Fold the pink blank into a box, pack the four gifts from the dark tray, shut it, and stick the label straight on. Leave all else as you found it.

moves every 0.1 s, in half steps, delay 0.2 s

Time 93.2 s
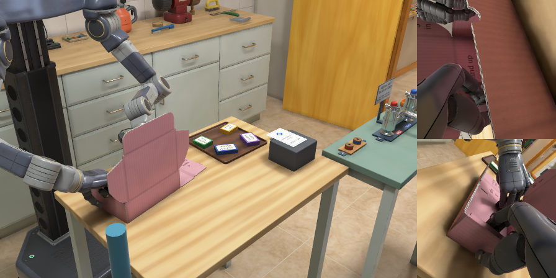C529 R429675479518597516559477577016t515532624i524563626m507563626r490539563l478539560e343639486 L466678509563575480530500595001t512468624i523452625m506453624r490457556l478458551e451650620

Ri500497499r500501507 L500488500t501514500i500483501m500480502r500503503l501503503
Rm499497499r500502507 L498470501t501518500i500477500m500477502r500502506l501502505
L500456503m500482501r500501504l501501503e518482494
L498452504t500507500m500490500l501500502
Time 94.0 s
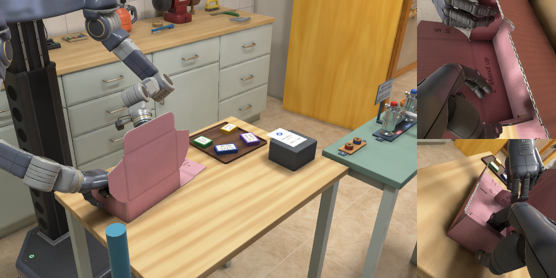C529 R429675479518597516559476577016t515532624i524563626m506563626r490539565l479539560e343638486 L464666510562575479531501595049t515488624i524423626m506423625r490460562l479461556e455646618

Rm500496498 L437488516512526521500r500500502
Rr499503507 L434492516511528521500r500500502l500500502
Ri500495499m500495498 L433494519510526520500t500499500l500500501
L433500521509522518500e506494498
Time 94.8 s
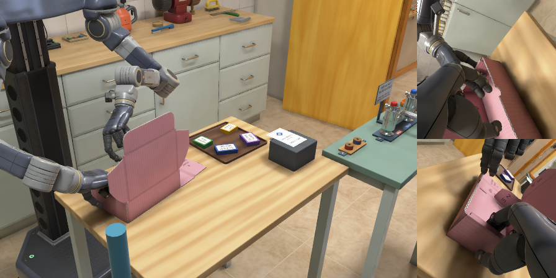C529 R429675479519597516559476577016t515532624i524563625m507563625r490540565l479539560e343639487 L436660518535590474560499580046t515484624i524423626m506423625r490460566l479461559e459643618

L497546502
Rr500503507 L509540495
L515526491
Ri499494498m500493497 L519510488
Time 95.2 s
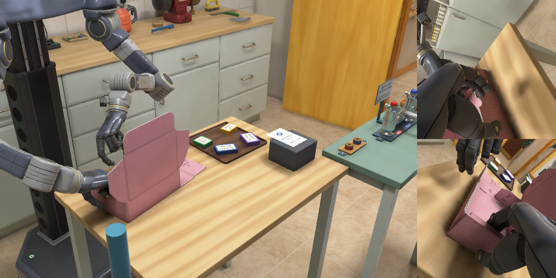C529 R429675479519597516559476577016t515532624i524563626m506563626r490540566l479539560e343639487 L431668522534590475560499580046t515484624i524423626m506423625r490460566l479461559e454648623

L520502487
L520502487
Ri499494498 L516502488
L508500494
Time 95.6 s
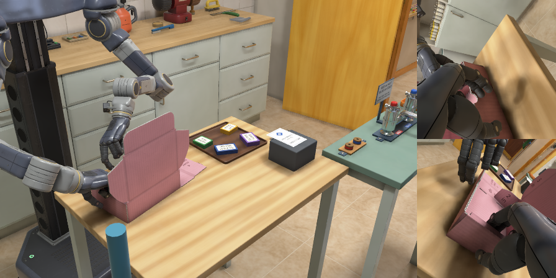C529 R429675479519597517559476577016t515532624i524562626m506563625r490540565l479539560e343639487 L434671520534590475560499580046t515484624i524423626m506423625r490460566l479461559e454648622

Ri499493498 L508500497
Rm500493497 Lm500498501
hold
R502534506t500499500i499495498m500494497
R502526506 L509502495m499497501
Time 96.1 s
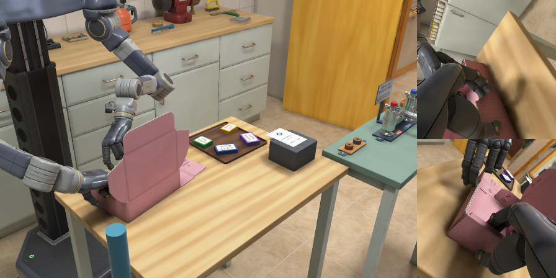C529 R429675479519597516559476577015t515532624i524562626m507563625r490540565l479539560e343639487 L435671519534591475561499579046t515484624i524423626m507424625r490460566l479461559e455647621

R502518506 L512502493
R502510506
R499504506m499495498 Lm498496501
Ri499496499
Rm499496498r499502504
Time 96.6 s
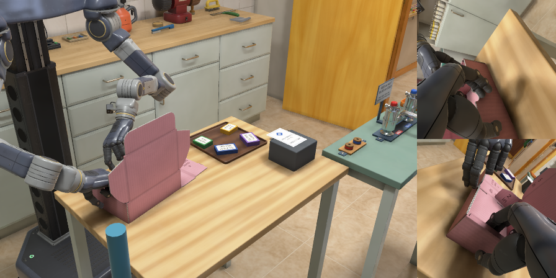C529 R430675479516597517559477577016t515531624i524562625m507562625r490541568l479539560e344638486 L437671518534591475561500579046t515484624i524423626m507424625r490460566l479461559e455647621

R495508506i499497499
Rm499497498r500502502
Ri500497499m500497499r500501501
Ri500498499 Lm499496500
Rt500504500i501500500m501500500r500498498
Ri500501500m500501500r500498497
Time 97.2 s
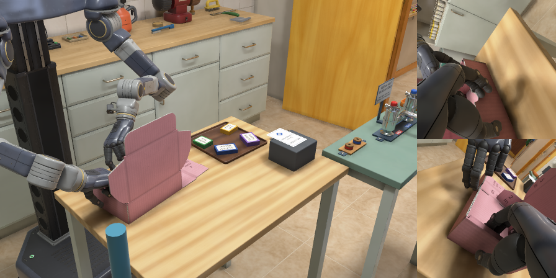C529 R430675479514598517560478577015t515531624i523562625m505562625r490543569l479539560e344638486 L437672518534591475561499579046t515484624i524423626m506423625r490460566l479461559e455647621

Ri500501500 Lm500498500
Rt500503500 Lm501500500
Rt500503500i500501500m500501500 Lm501501500
Rt500503500 Lm501502500
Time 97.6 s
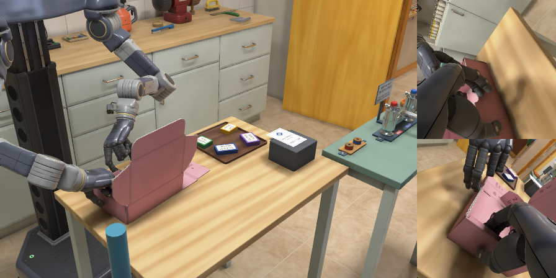C529 R430675480514598517559478577013t515534624i523562625m506562625r490541567l479539560e344638486 L437671518534591475561499580048t515484624i524423626m505420625r490460566l479461559e455647621

Rt500503500i500501500 Lm500502500
Rt500501500
Rt502513495i499494498m500494498r500499498l500501499 Lm500501500
Rt504528486i498486495m500487494r500500497l501500497
Rt506539476i497480492m499481490l501500497
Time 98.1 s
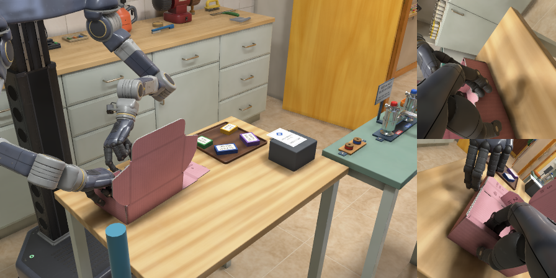C529 R429675480513598517559479578011t515537624i523564625m506563625r490541566l479539560e344637486 L437671518534591475560499580047t515484624i524423626m506422625r490460566l479461559e455647621

Rm499483491r500500497l501501497
Rr500500497l501501497
Rt506536478
Ri499481492r500500497l500500498
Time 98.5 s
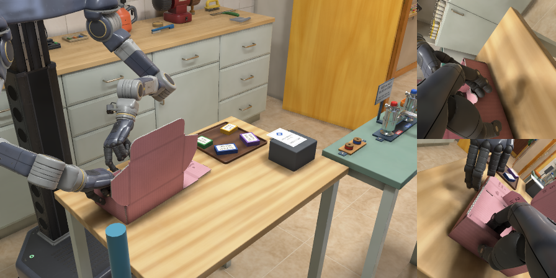C529 R429675480513598516559479578003t515542622i522560624m506559623r490542563l479540556e344638486 L437671518534591475560499580046t515484624i524423626m506422625r490460566l479461559e455647621

Rt505535478l500500498
hold
Rm498483491r500501497l500501498
hold
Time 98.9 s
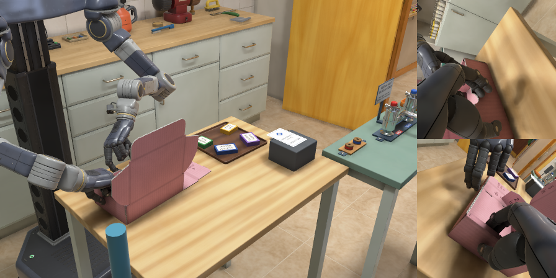C529 R429675480513598517559479578003t516542622i524560624m507559624r490542560l479540553e344638486 L437672518534591475560499580046t515484624i524423626m506422625r490460566l479461559e455647621

R497508502
R497514502r500501498l500501499
R497522502
R497530502
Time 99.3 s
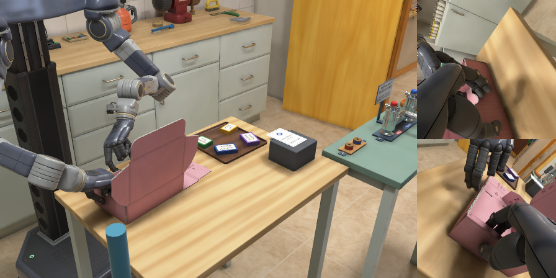C529 R429675480513598517559479578003t516542622i524560624m504559623r490543557l478541552e344638486 L437671518534591475560499580046t515484624i524423626m506422625r490460566l479461559e455647621

R498536504
hold
hold
hold
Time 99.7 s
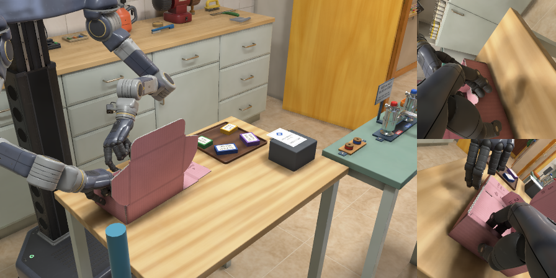C529 R429676480515598516559478578003t516542622i524560624m504559623r490544557l478542551e344638486 L437671518534590475560500580046t515484624i524423626m506422625r490460566l479461559e455647621

hold
Rt504528485i497486495m501487494
Rt501510496i499495498m501495498r500500499
Rt500499500i500501500m500501500r500500501
R497534502t500499500i501501500r500500501
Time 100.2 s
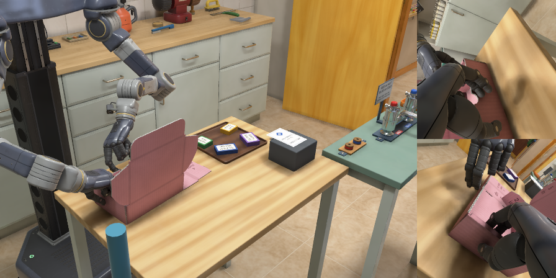C529 R429676480515598516559478578003t516542622i524561624m504559623r490544557l478542551e345638486 L437671518534590475560500580046t515484624i524423626m506422625r490460566l479461559e455647621

R497534502m499501500r500499500
hold
hold
Rm500499500
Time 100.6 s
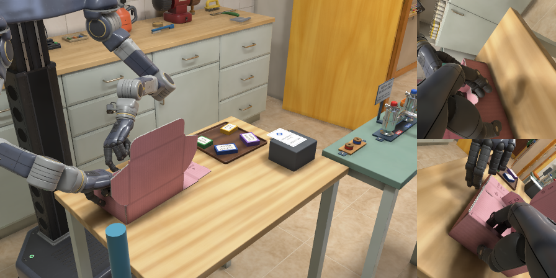C529 R430676480516597516558478578007t516539622i524562624m503561624r490545557l478542551e344638486 L437671518534590475560500580046t515484624i524423626m506422625r490460566l479461559e455647621

Rt499495502i499500501m503501501r500496510l501497509
Ri499503501m503503501r500497506l501498506
R497524502502502509500t499492501i500506501m502506501l500499505
R501518504502504509500t500487501i500510501m501511501r500500502l500500502
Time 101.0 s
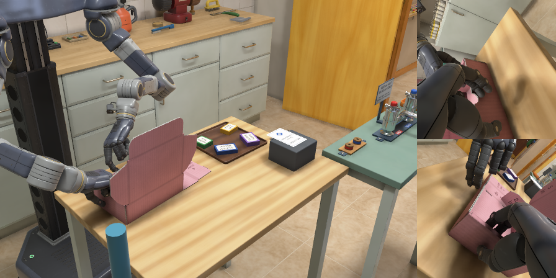C529 R430676480516597516559478578009t516538623i524562625m504561624r490543558l479540553e344638486 L437671518534590475560500580046t515484624i524423626m506422625r490460566l479461559e455647621

R501510504502506509500t500483500i500512500m500513500r500500502
R502504503502508509500t500486500m500510500r500500503l500500502
R502498503501508507500r500500503
R501494504501506504500r500500504
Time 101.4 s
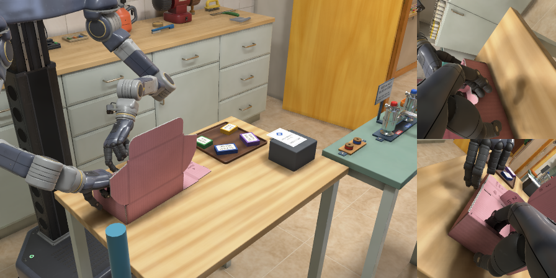C529 R430676479516597516561478576034t515524625i524573626m506573625r490541561l478539558e343639487 L437672518534591475560499580046t515484624i524423626m506422625r490460566l479461559e455647621

R498494504r500500504
Rr500500502l501500500
Rr500499501
hold
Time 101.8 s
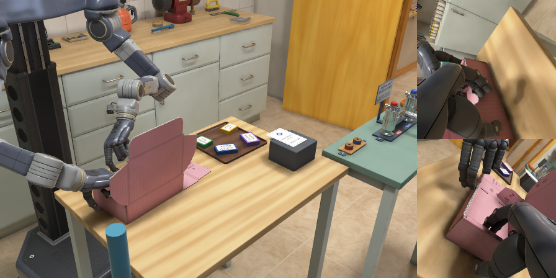C529 R430675479514598516565479573046t515516624i524577625m506578625r490541565l478539559e343639487 L437671518534591475560499580046t515484624i524423626m506422625r490460566l479461559e455647621

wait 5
R498498504
hold
R497498502
hold
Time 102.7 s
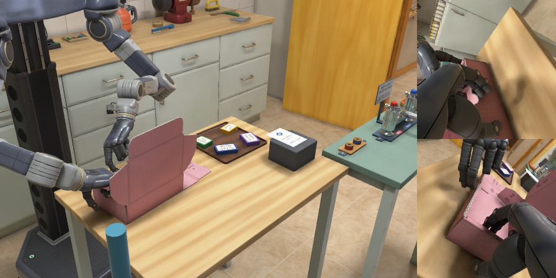C529 R430675480514598516565479573047t515516624i524577625m506578625r490540566l479539559e343639487 L437671518534591475560499580046t515484624i524423626m506422625r490460566l479461559e455647621

hold
R496486505498500501500t500496500i500504500m500504500e495492494 L490486507t500504500i500495500m500496500
R495470509495500504500t500495500i500505500m500505500e493486490 L486470511t500505500i500494500m500495500
R495456509494500505500e497482487 L489456511
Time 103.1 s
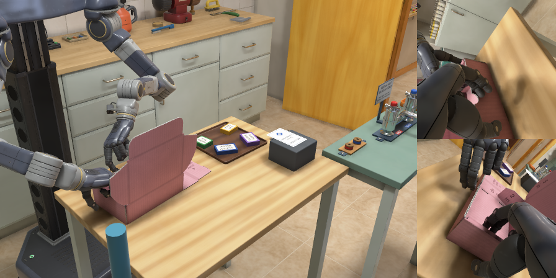C529 R430675480514598516565479573047t515516624i524577625m506578625r490540566l479539559e342639487 L437672518534591475560499580046t515484624i524423626m506422625r490460566l479461559e455647621

R496450508490500507500i500502500 L496452508501500502500
R498448507490500510500i500501500 L517454509505494509500
R498452507492500509500 L541460514506488518500
R498470504494500505500 L567474519512482529500
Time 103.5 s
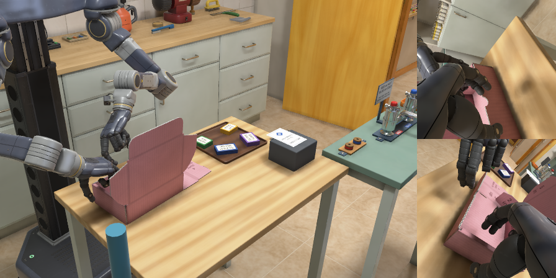C529 R428666481510599511566485574056t515511624i524582625m506582625r490540566l479539559e341636484 L435663520534591475560500580056t515489624i524417626m506417625r490460566l479461559e457644619

R498488504 L586488522515478536500
L595494525515476539500
L595496525516476541500e520480513
L595496525516474541500e522474506
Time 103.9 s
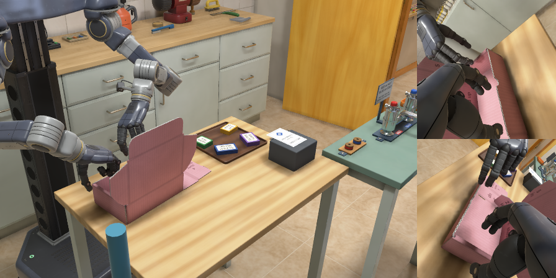C529 R428660481505600506566492574057t515511624i524583625m506582625r490540566l479539559e342632482 L448658523517598486549504587056t515489624i524417626m506417625r490460566l479461559e461641621

R505500506 L590498524514472537500e517480502
R535504526493500500500 L561510521504462532500e497506515
R564510547484500499500 L535524516498450524500
R569518553484500499500e547494502 L525530516495444519500
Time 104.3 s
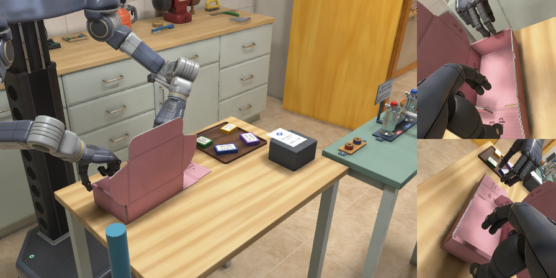C529 R429660482506600506566492574057t515511624i524583625m506582625r490540566l479539559e342632482 L468657529488599498530505595056t515489624i524417626m506417625r490460566l479461559e465636623

R560530545487500500500e541498504 L521530517493442518500
R535544526e525508509 L518530514493442518500
R512556509498502501500 L520530513495442519500
R498560501501502502500 L520530513495444519500
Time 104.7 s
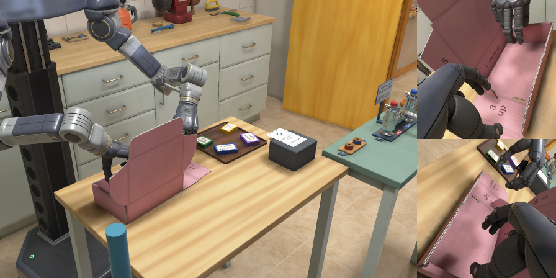C529 R443664491505600496566500575057t515511624i524583625m506582625r490540566l479539559e352631482 L474663532474596487488510599056t515489624i524417626m506417625r490460566l479461559e457645630

R497560500503500500500 L518530514495444519500
R498550501 L518530514495442519500
R498540501 L518528514496446518500
R498536501500500500500 L509516508497468510500
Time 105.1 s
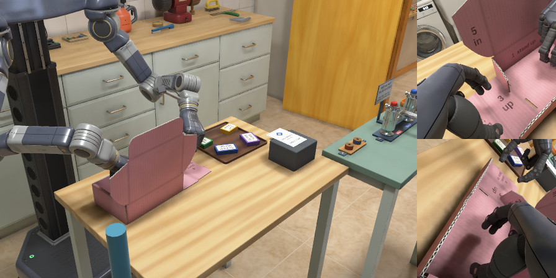C529 R444677492504600496567500574057t515511624i524583625m506582625r490540566l479539559e353636485 L479670534469590470446509583056t515489624i524417626m506417625r490460566l479461559e444655634

R497540500 L502506503500490503500
R496542498
R496542498i500503500
Rt501503501i500503501
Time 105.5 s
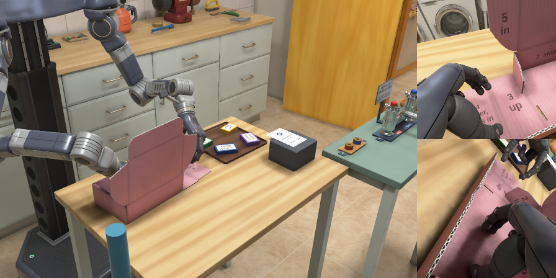C529 R444681492505600497567499574058t514509624i524581625m506582625r490540566l479539559e353638487 L481673536470587460425505566056t515489624i524417626m506417625r490460566l479461559e436659634

L502500496
Ri500504501 L497502500
Rt501504500 L473512521504500505500
Ri500505501 L447522536506500508500
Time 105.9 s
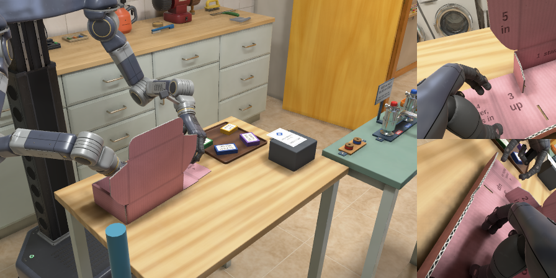C529 R445681493505600496567499574058t514509624i524581625m506582625r490540566l479539559e353638487 L481673536470587460426505567056t515489624i524417626m506417625r490460566l479461559e437659634

Rt501505500 L437518503509500511500e464514502
Rt501505501i500506502 L444512457511502511500e519494488
L487510431513502513500e575472473
Rt502505501 L527510421514500515500e604454455
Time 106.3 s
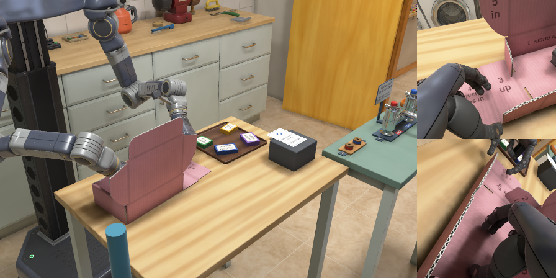C529 R444681492505600497567499575057t514509624i523581625m506582625r490540566l479539559e353638487 L471676540466586463425499566056t515489624i524417626m506417625r490460566l479461559e428662635

L526506412512500516500e597450435
L496506410512500516500e568454427
Ri500507500 L460508425513498513500
L437510448510498510500t502498501
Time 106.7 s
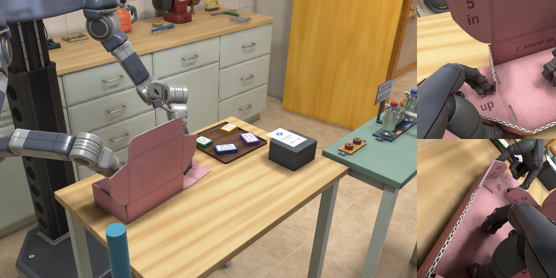C529 R444681492505600497567499575057t515510625i524581626m506582625r490540566l479539559e353638487 L471678524456586472427484566058t513490624i524417626m506417625r490460566l479461559e447653625

L433512476505500506500t503498501
Ri500507500 L450514501m500497502
Rt502505500 L503508508496500495500t503501500
Ri500507500 L553502510491502489500m499497502
